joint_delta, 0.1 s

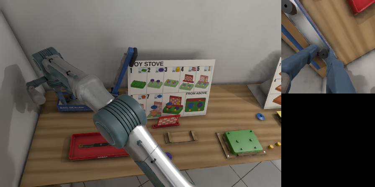R joints -7 57 45 0 78 4, 765 94 84, 0 1 -100, -6 100 1, 31. Torso joints 56. Base. Camera 219 172 752, 43 -46 -78, -65 -76 9

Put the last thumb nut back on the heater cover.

R500488522501493256500 B500500500
